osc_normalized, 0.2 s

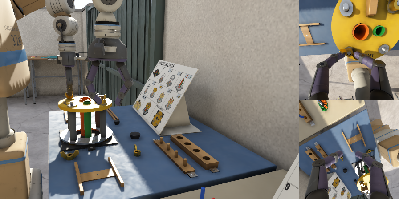R 307 -299 222, 0 1 -100, -87 50 0, 32, tips 0 -25 146, 0 24 147. L 250 55 171, 0 0 -100, -6 -100 0, 22, tips 0 21 144, 0 -18 145. Base. Camera 163 -864 367, 40 88 -24, 91 -41 3

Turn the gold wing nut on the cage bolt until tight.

[0.000, 0.000, 0.000, 0.000, 0.000, 0.000, 0.49, 0.000, 0.000, 0.000, 0.000, 0.000, 0.000, -0.002, -0.001, 0.000, 0.006, -0.001, 0.008, 0.64, 0.000, 0.007, 0.005, 0.000, -0.012, 0.004, 0.000, 0.000, 0.000]
